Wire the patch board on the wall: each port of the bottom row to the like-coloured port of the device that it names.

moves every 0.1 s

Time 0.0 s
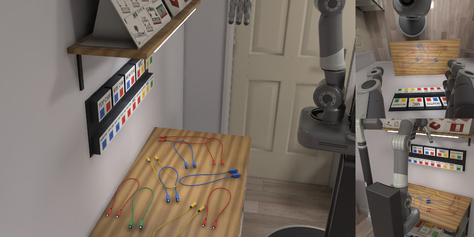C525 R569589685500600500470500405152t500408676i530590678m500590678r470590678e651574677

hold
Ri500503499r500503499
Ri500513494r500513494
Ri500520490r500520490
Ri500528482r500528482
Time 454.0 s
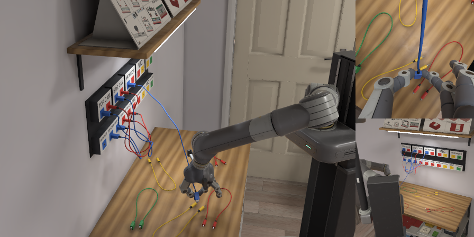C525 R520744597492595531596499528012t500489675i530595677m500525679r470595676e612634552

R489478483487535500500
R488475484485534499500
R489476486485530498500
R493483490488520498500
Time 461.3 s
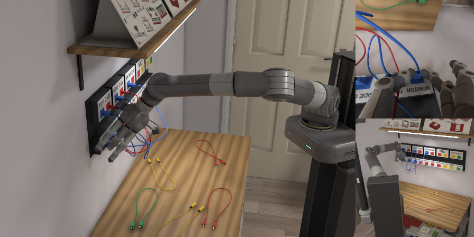C525 R446688595440580499482485403012t500489675i530595677m500525679r470595676e584623575

R492500502
R492501502
R492500502
hold
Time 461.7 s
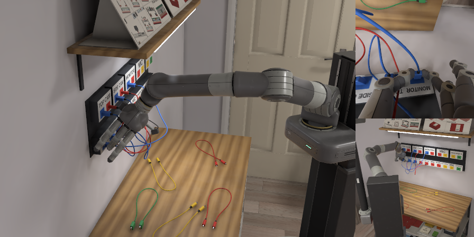C525 R445688595440580499482485403012t500489675i530595677m500525679r470595676e583623576

hold
hold
R492500502
R491500502
hold
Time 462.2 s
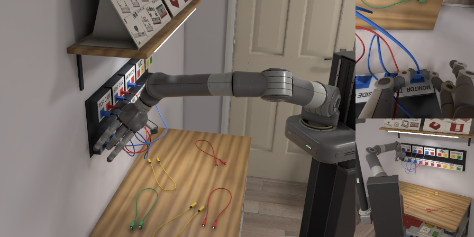C525 R444688595440580499482485403012t500489675i530595677m500525679r470595676e582623576

hold
hold
R498501501
R502501500
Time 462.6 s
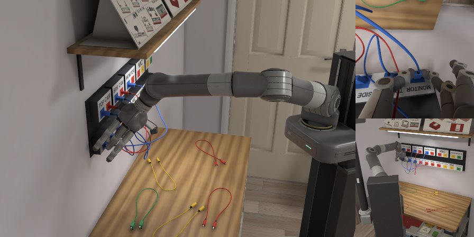C525 R444688595440580499482485403012t500489675i530595677m500525679r470595676e582623576

R502501500
hold
hold
R500500501t500527484i500503498m500451473r500503498
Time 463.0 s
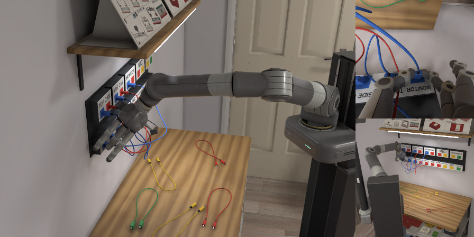C525 R445688595439579499482485403012t500489675i530595677m500525679r470595676e583623575

R500500501500500499500t500511493i500514492m500468486r500514492
R499500500t500491499i500524486m500491496r500517491
R499500499t500484501i500521487m500499499r500523486
R500500499t500484501i500516489r500522484
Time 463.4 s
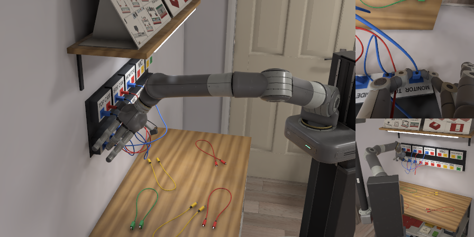C525 R444688594440580499482485403021t500480675i530617663m500524678r470615665e583623576

R500500498t500486501i500507494m500501500r500519484
R500499497t500494500i500505496r500513487
R499499497t500499500i500505496r500508491
R500499498t500502500i500505496r500500499
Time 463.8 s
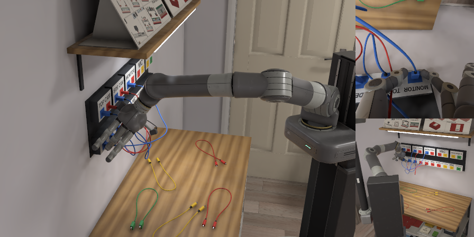C525 R444688594440580499482485403030t500471676i530622660m500525678r470628654e583624575

R502497499r500499501
R505493500
R508490500
R510488500r500501499
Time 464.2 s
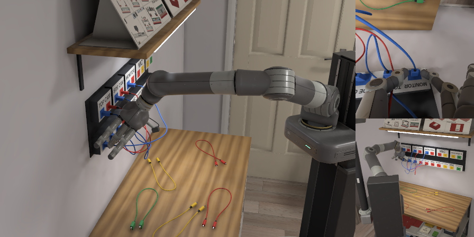C525 R447685593440580499482485403028t500473676i530625657m500525678r470625657e584622575

R512486499
R518483495
R523479491
R530480488
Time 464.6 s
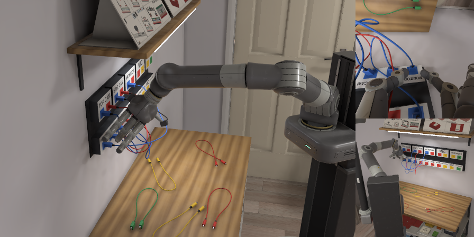C525 R455677591439580499482485403028t500473676i530625657m500525678r470624658e592616572

R535482488e534486486
R541486489e539486485
R546490490e544485487
R550492492e547485489
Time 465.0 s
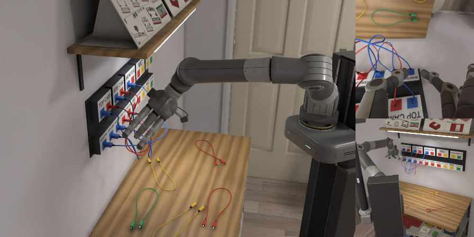C525 R474671586439579499482485403028t500473676i530625657m500525678r470624658e610609566

R551494493e548488490
R544496493
R534498495
R520499497
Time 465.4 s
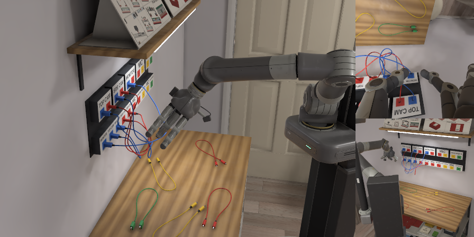C525 R492669583439579499482485403028t500473676i530625657m500525678r470624658e628604563

R510499499
hold
R501500500
hold
hold
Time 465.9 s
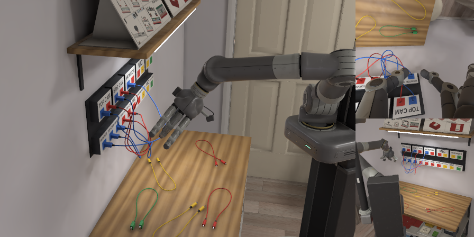C525 R493669583440580499482485403028t500473676i530625657m500525678r470624658e631604563

hold
Rt500491504m500510503
Rt500469507m500531506
Rt500448504m500552503
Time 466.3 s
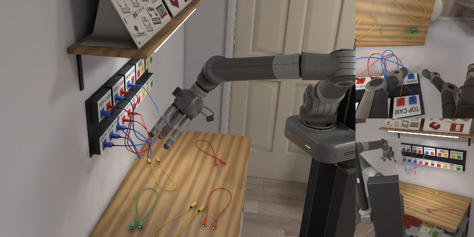C525 R493669583440580499482485403046t500465679i530625657m500534682r470624658e631604563

Rt500443497m500552498
Rm500539494
hold
Rt500488496
